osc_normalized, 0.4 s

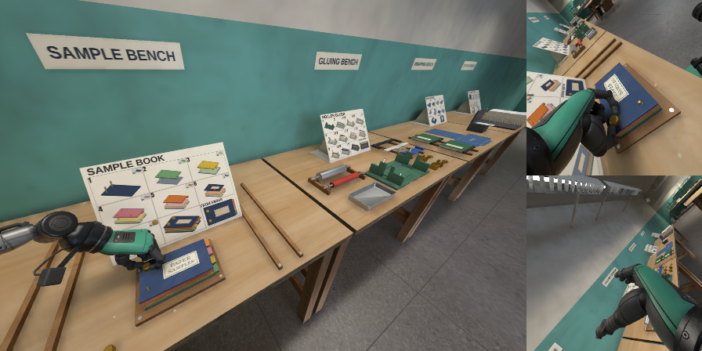R 202 -319 1459, 90 44 8, 41 -89 20, 96, tips 15 -12 123, 21 106 124, 4 106 125, -13 107 122, -28 104 102. L 445 269 867, 1 -1 -100, -34 94 -1, 2, tips 9 -34 107, 26 -59 109, 6 -45 70, -10 -42 62, -21 -40 56. Base. Camera 140 -9 1336, 85 -9 -53, -10 -100 1

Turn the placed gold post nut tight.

[0.000, 0.000, 0.000, 0.000, 0.000, 0.000, -1.00, 0.000, 0.000, 0.000, 0.000, 0.000, 0.000, 0.000, 0.000, 0.000, 0.000, 0.000, 0.000, 0.000, 0.000, 0.000, 0.000, 0.000, 0.000, 0.000, 0.000, 0.000, 0.84, -0.010, 0.074, 0.013, 0.019, -0.077, 0.020, 0.000, 0.000, 0.000, 0.000, 0.000, 0.000, 0.000, 0.000, 0.000, 0.000, 0.000, 0.000]
